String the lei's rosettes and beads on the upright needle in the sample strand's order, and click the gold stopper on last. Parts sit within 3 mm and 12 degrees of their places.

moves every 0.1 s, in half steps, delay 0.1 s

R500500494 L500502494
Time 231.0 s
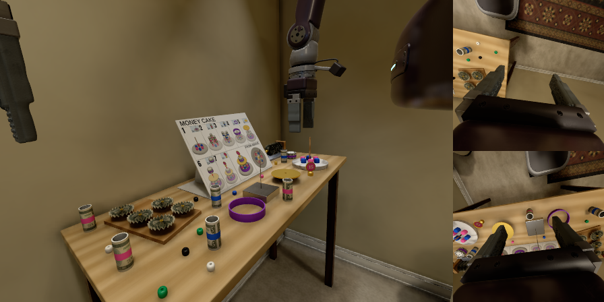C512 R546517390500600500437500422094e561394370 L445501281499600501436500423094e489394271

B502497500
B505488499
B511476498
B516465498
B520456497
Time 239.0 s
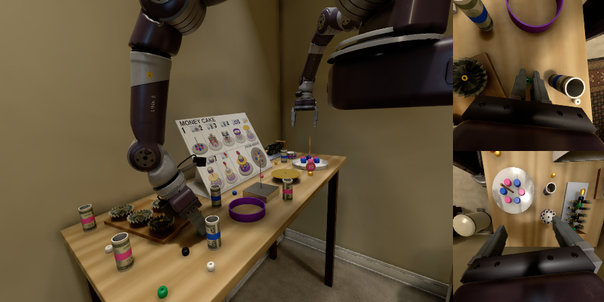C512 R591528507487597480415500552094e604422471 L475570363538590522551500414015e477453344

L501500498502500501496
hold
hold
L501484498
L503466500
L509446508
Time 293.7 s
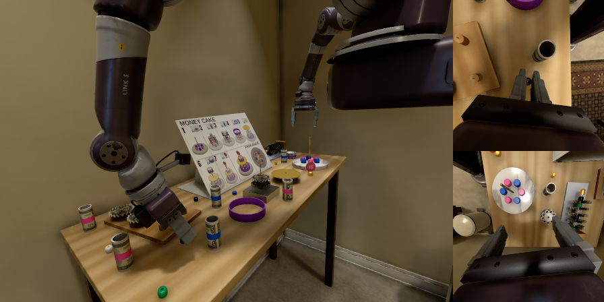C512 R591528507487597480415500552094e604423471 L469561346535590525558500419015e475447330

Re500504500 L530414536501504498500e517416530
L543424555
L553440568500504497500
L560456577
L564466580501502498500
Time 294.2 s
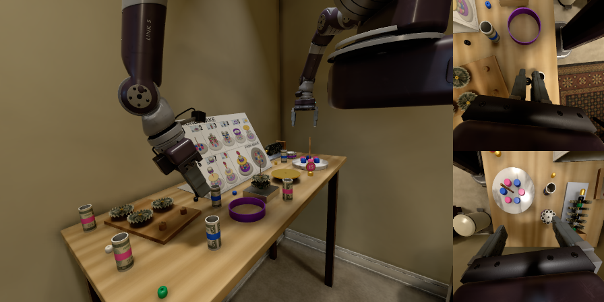C512 R591528507487597480415500552094e604423470 L479542360536590523556500417015e481426339

L564472580503502500500
L564474580503504500500
L561476580
L562474581501502498500
L564474583501502498500
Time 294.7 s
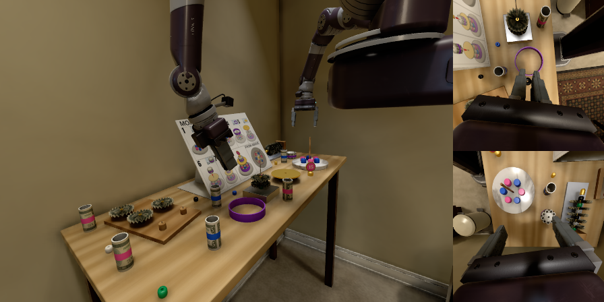C512 R591528507487597480415500552094e604423470 L495535381536591523554500416015e492417356

L562474581501504498500
L559476576
L553478568
L544482556
L535484545501502498500
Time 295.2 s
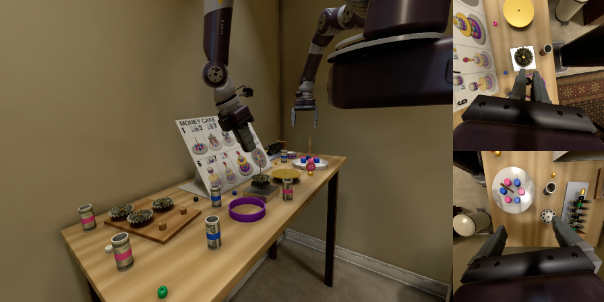C512 R591528507487597480415500552094e604423470 L511529402537590522552499414015e505412370

L524488531
L514494517
L506496508503500500500
hold
hold
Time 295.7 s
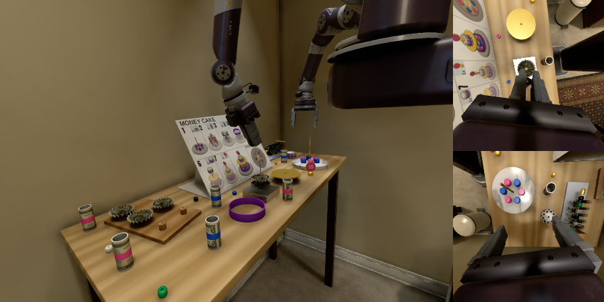C512 R591528507487597479415500552094e604423470 L515527408537590522551500414015e510411374

hold
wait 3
L500500494
hold
hold
hold
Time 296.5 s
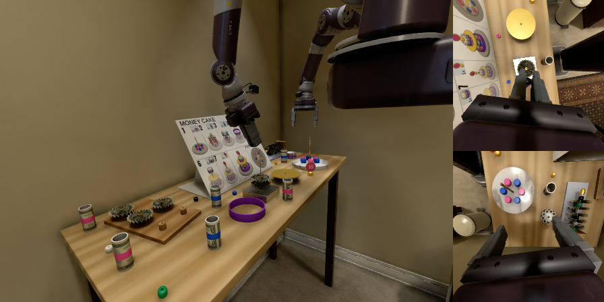C512 R591528507487597479415500552094e604423470 L515527408537590522551500414015e510411374

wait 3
L507498501
L513500506
L521502510
L524504512
L521504510
L513504506
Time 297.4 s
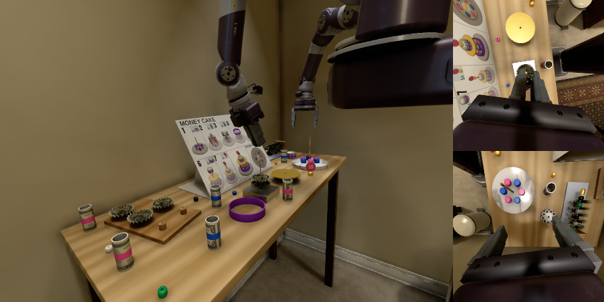C512 R591528507487597480415500552094e604423470 L519528411537590522551500414015e513411376

L507504501
L501504498
L500506497
L500506497
L500508497
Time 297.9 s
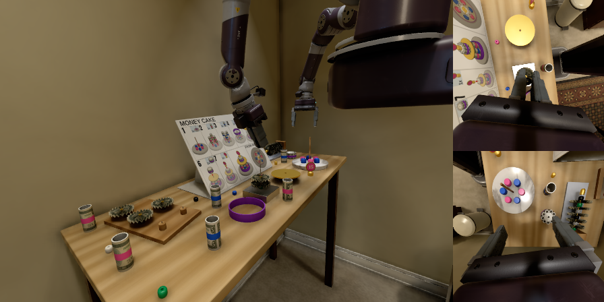C512 R591528507487597480415500552094e604423470 L521530412537590522551500414015e514413378

L500510497
L501514496
L501520496
L500530497
L500540497
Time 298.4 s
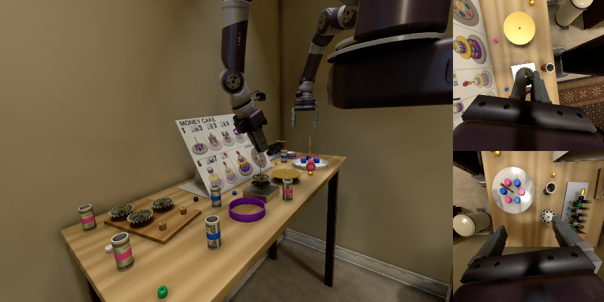C512 R591528507487597480415500552094e604423470 L521534412537590522551500414015e513416379

L500550497
L500556497
L500552497
L500544497
L500530497
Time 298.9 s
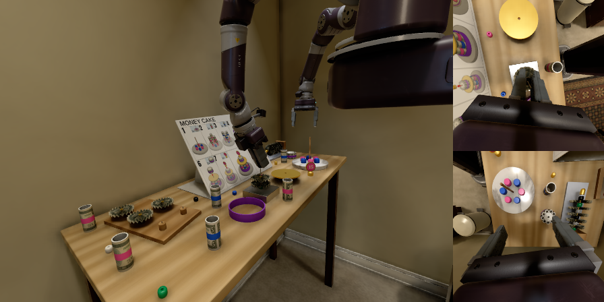C512 R591528507487597480415500552094e604423470 L521547412538590522551500414015e510428383

L500520497
L500510497
L503506497
L501502498
hold
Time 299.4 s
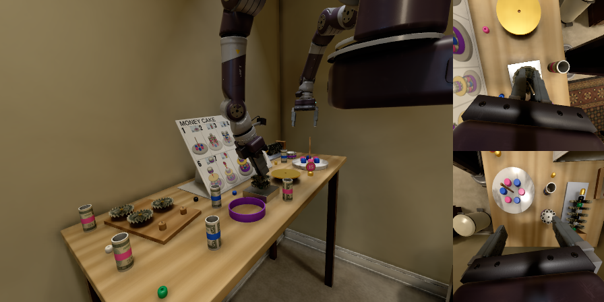C512 R591528507487597480415500552094e604423470 L521553412537590522551500414015e509433384

hold
hold
L500498497500500500511
hold
hold
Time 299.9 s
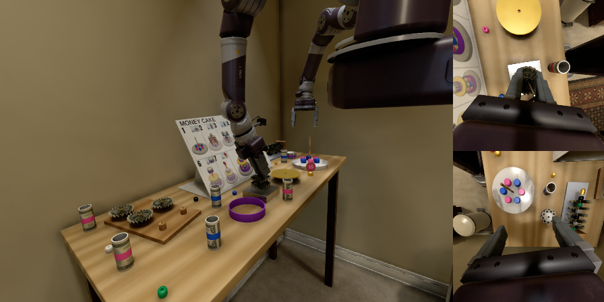C512 R591528507487597479415500552094e604423470 L521553412537590522551500414026e509433384

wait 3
L495484493500500500540
L486468488500498500540
L470450483500492500540
L451440477500484500517
L428454471500474500500
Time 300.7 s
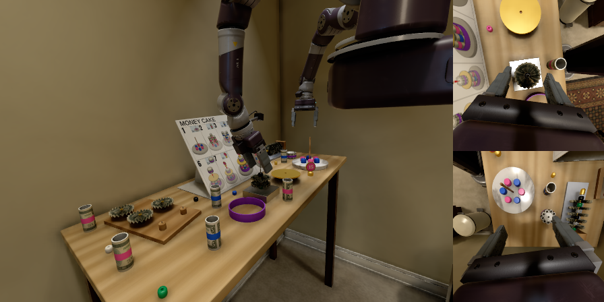C512 R591528507487597479415500552094e604423470 L517547410537590523553500415068e508428381

L409476465500470500500
L396494465500468500500
L395508466500468500500
L395518466500468500500
L394520468500468500500
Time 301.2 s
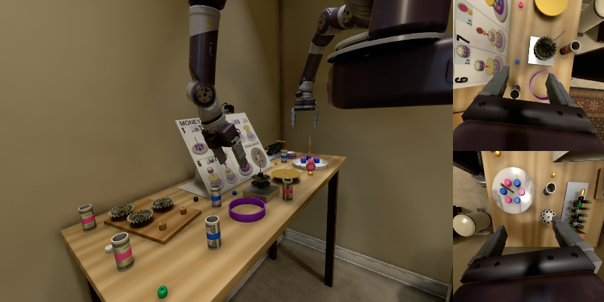C512 R591528507487597479415500552094e604423470 L494541402530590532574500432076e496424368

L395520466499466502500
L395520466499466502500
L395522466499468502500
L395522466499468502500
L399520467500468503500
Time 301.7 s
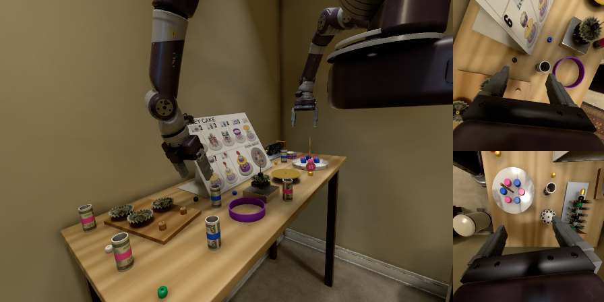C512 R591528507487597480415500552094e604423470 L466547393520590539590499457076e483433357

L407518471500470503500
L421514475500476503500
L439510480499482502500
L458508485499486502500
L475506489502490501500
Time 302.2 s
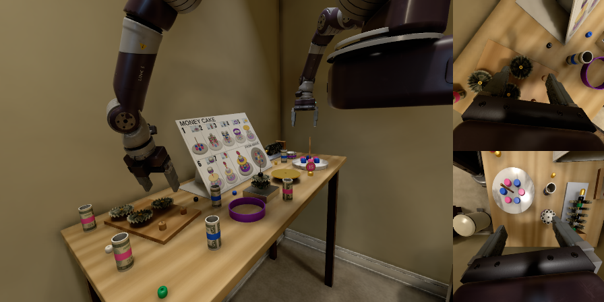C512 R591528507487597480415500552094e604423470 L443551387510590542598499479076e476442350

L487502494
hold
hold
hold
hold
hold
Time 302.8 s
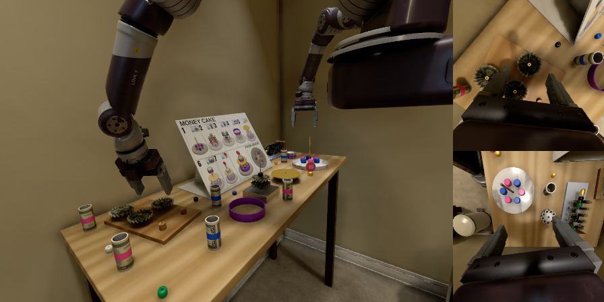C512 R591528507487597480415500552094e604423470 L440552385507590543599500484076e475444349

hold
L503498500
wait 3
L504506508
L506516518
L508530528
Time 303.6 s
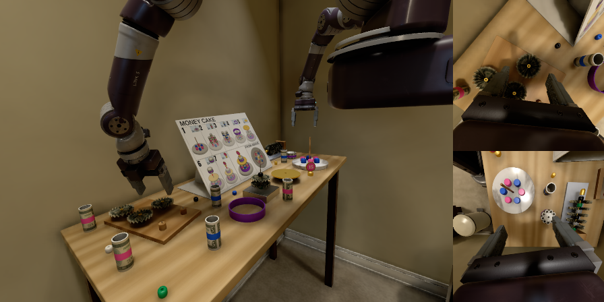C512 R591528507487597480415500552094e604423470 L440553387507590543599500484076e475445349

L507540532
L506544524
L502540510
L502530501
L501518498
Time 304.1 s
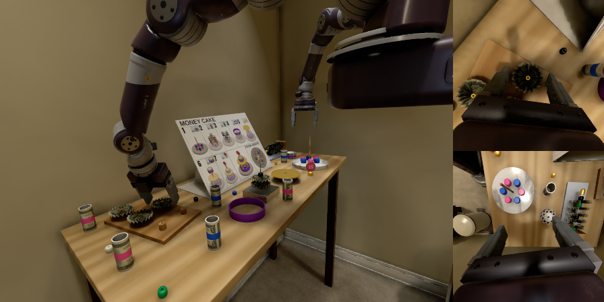C512 R591528507487597480415500552094e604423470 L441564393508590543599500483076e476455354

hold
hold
hold
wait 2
L501498498500500500486
hold
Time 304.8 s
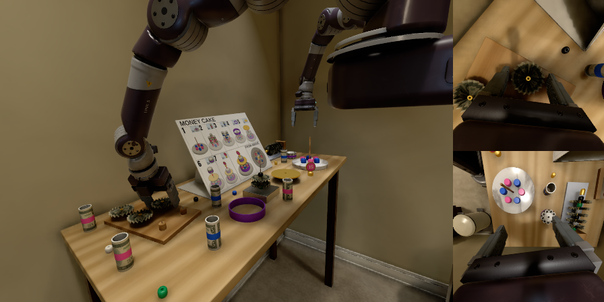C512 R591528507487597480415500552094e604423470 L441566393507590543599500484076e476457354

hold
hold
hold
L500500497500500500496
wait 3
L501484498
L504466498
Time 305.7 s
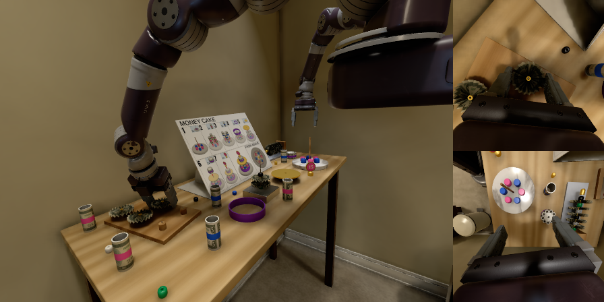C512 R591528507487597480415500552094e604423470 L441566393507590543599500483065e476458354

L514446502500508500500
L533432504500518500500
L559430508500526500500
L581438513498530499500
L592444515500534497500
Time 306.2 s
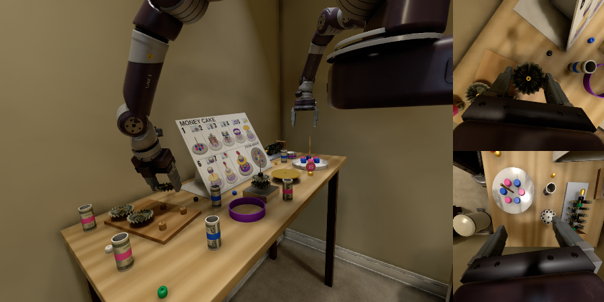C512 R591528507487597480415500552094e604423470 L448552394511590542596501473065e478442355

L596450516500536497500
L599454516500534497500
L599454516501534498500
L598454514501534498500
L599454516500536497500
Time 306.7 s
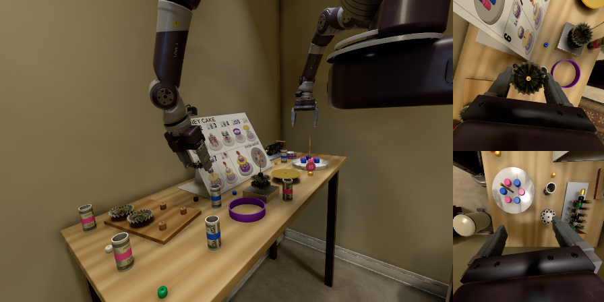C512 R591528507487597479415500552094e604423470 L472539399523590537584501446065e488425361

L598456514500534497500
L598458514500534497500
L592464512500532497500
L585472511501530498500
L570488510501524498500
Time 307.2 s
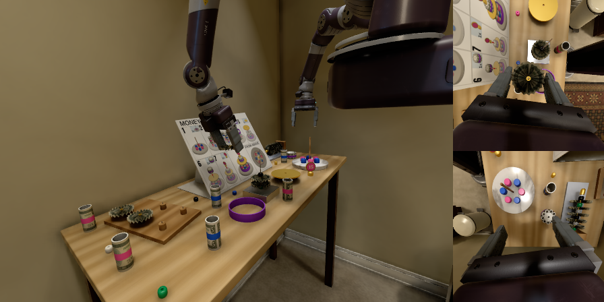C512 R591528507487597479415500552094e604423470 L498528403533590528564500423065e502413368

L553502505501518498500
L531512503501514498500
L514514499501508498500
L504510498500504500500
hold
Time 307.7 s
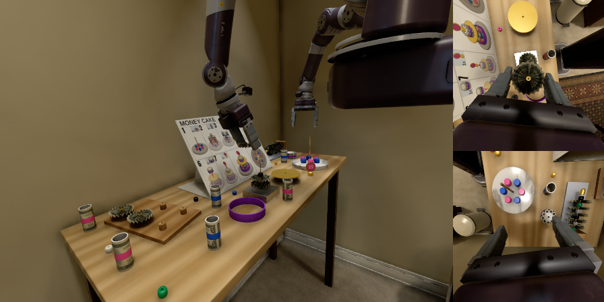C512 R591528507487597479415500552094e604423470 L510529405537590523551500414065e507413372

L501498496500500500500
L501498496
hold
hold
hold
hold
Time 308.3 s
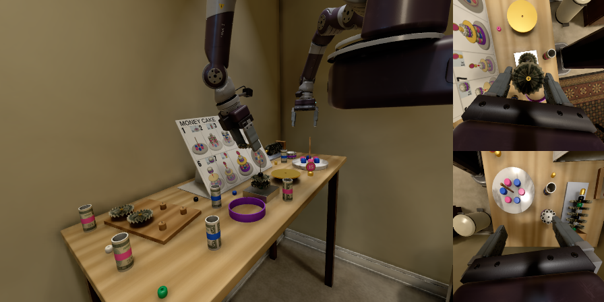C512 R591528507487597479415500552094e604423470 L510529405537590522551500414065e507413372

hold
L498498496
hold
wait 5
L513500503
L525502511
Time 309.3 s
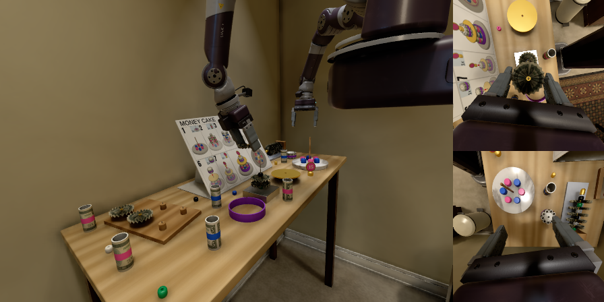C512 R591528507487597479415500552094e604423470 L510529405537590522551500414065e507413372

L534502516
L539502519
L534504516
L524506509
L512506505
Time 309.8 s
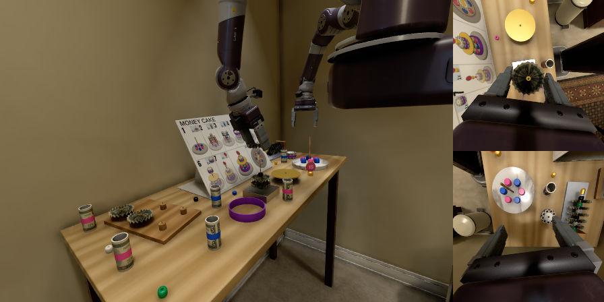C512 R591528507487597479415500552094e604423470 L519531410537590522551500414065e512414376

L503506500
L500506497
L500506497
L500508497
L500508497
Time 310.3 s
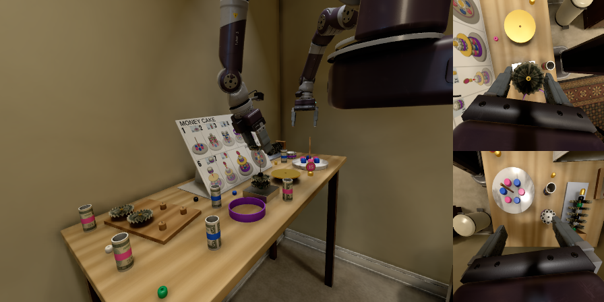C512 R591528507487597480415500552094e604423470 L519533411537590522551500414065e512416378

L500512497
Re499504502 L500516497e491514514
L501526496
L500534497
L501542498
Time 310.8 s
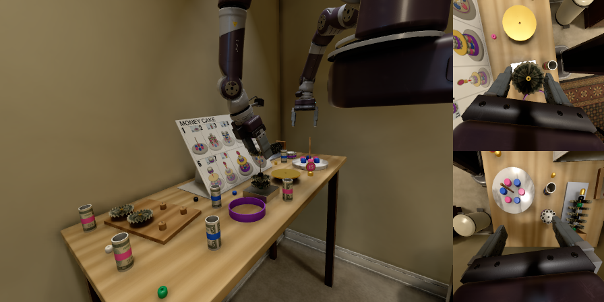C512 R591528507487597479415500552094e604423470 L519538411538590522551500414065e510419380

L501548498
L500546497
L500538497
L500524497
L501516496
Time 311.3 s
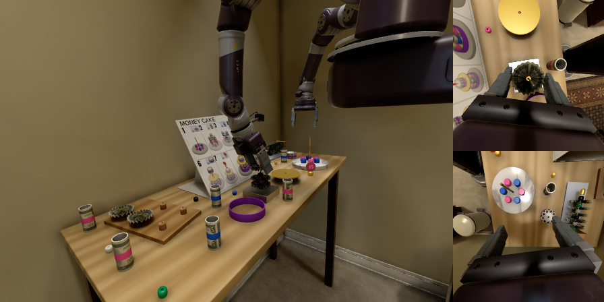C512 R591528507487597480415500552094e604423470 L519550411538590522551500414065e508430383

L500510497
L500506497
hold
hold
hold
L500498497500500500511
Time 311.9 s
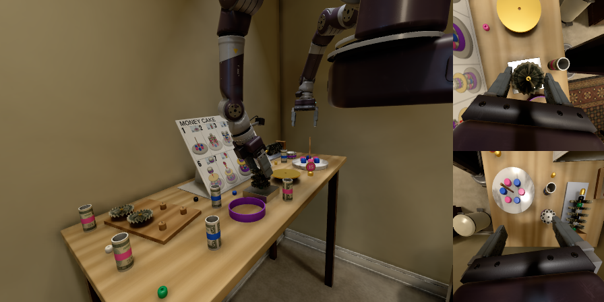C512 R591528507487597479415500552094e604423470 L519552411537590522551500414065e508433383

hold
hold
hold
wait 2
L495484493
L488466490
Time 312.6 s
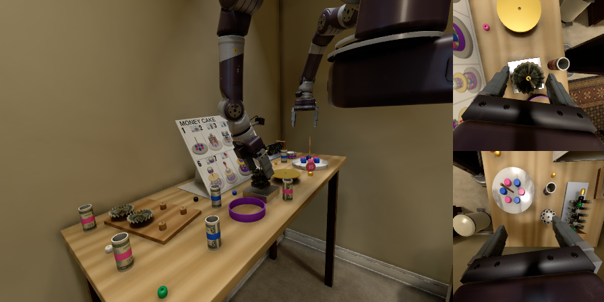C512 R591528507487597479415500552094e604423470 L519552410537590522551500414076e508433383

L473450482500490500500
L459444474500478500500
L444454464500470500500
L432472453500464500500
L426490448500462500500
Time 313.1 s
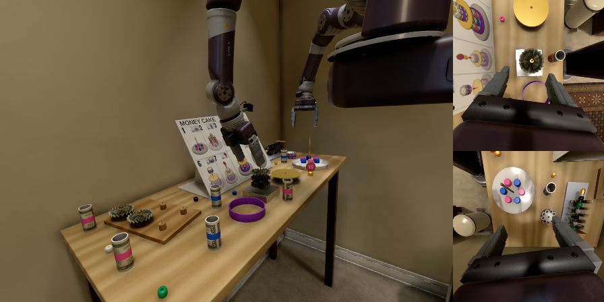C512 R591528507487597479415500552094e604423470 L509540404533590528565500424076e504422375

L423502446500462500500
L423512446500462500500
L423516446500464500500
L423516446500464500500
L423516446499462502500
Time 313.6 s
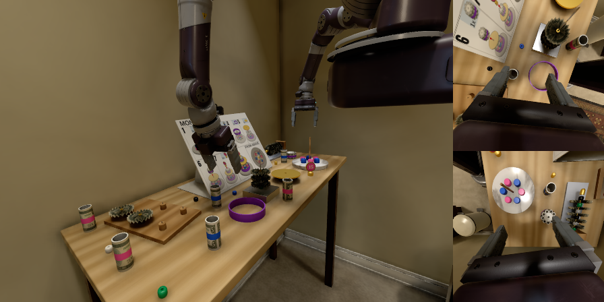C512 R591528507487597479415500552094e604423470 L488542390522590538587500450076e493423360

L424518444499462502500
L424518444499462502500
L421518444499462502500
L420516446499462502500
L421516444500462500500
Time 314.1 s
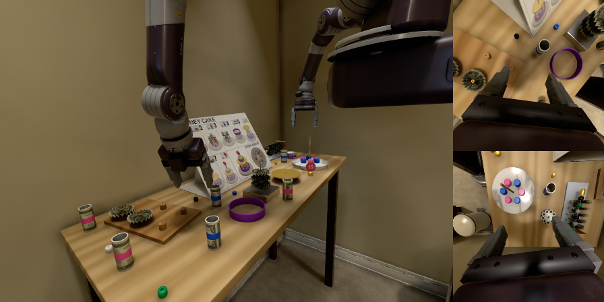C512 R591528507487597479415500552094e604423470 L467546376507590543599500483076e484428346

L423518443500462500500
L423518443499462502500
L420516443499462502500
L421516444499462502500
L424516444499462502500
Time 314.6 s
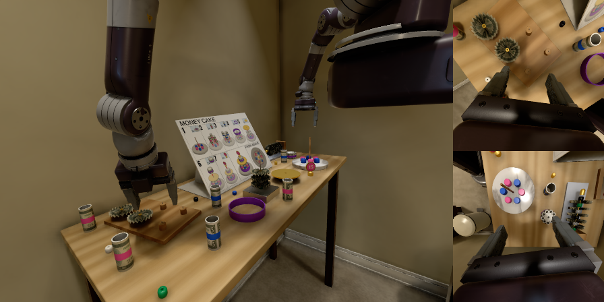C512 R591528507487597480415500552094e604423470 L446551361493590543598500517076e478434334

L426516445499464502500
L430514449500466500500
L444512458500472500500
L456508465499478502500
L468506476499484502500
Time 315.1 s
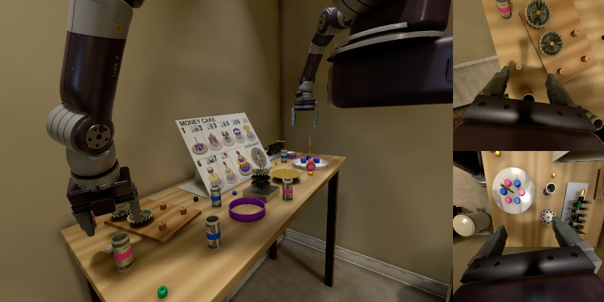C512 R591528507487597480415500552094e604423470 L429555348481590539589499545076e474442326

L480504486499490502500
L492500494
hold
hold
hold
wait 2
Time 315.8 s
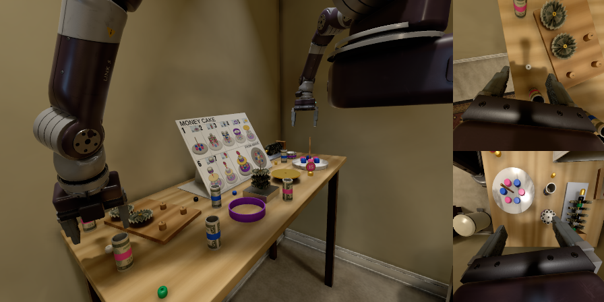C512 R591528507487597480415500552094e604423470 L425556346478590537586500550076e473444325

hold
L503498500
hold
L502498501
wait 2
L498508506500498500460
L493520515500498500460
L487534525500500500460
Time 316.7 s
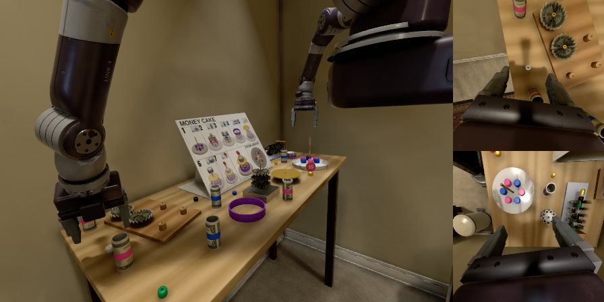C512 R591528507487597480415500552094e604423470 L425556347478590537586500551067e473444326

L483544530500500500488
L488546524
L494540510
L500532503
L500520500
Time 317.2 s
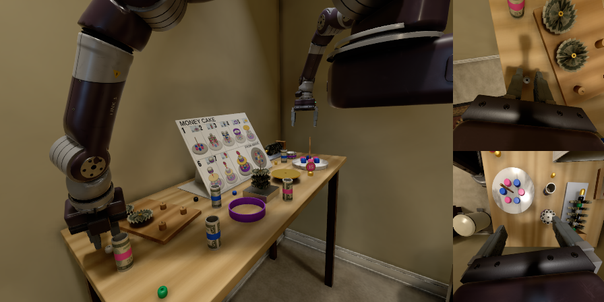C512 R591528507487597480415500552094e604423470 L422568353479590537586499551026e472457330

hold
hold
L501498498
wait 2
L501498498502500501487
hold
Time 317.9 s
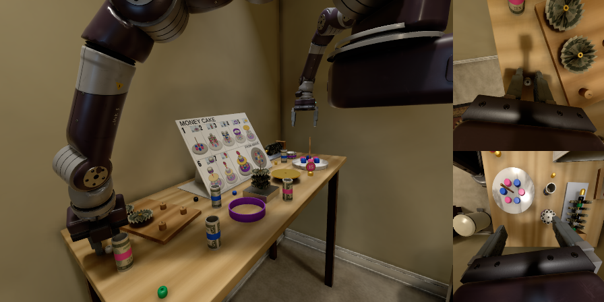C512 R591528507487597480415500552094e604423470 L421570353478590537586500551026e472460330

L501498498500500500500
L503498500500500500496
hold
hold
hold
